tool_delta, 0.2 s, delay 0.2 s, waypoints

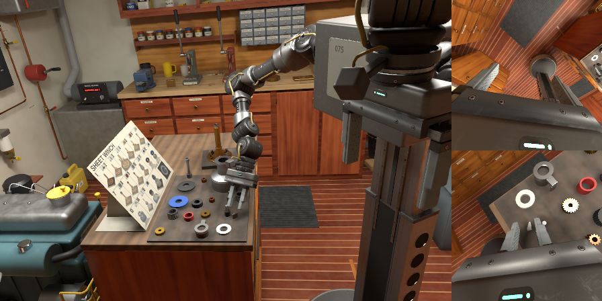R -27 710 992, -32 78 -54, -87 -1 50, 32. L 178 228 363, 0 100 0, -39 0 92, 110. Base. Camera 771, -4 44 89, 100 9 0

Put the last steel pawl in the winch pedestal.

R486501515500500501486 L500501500 B500500499
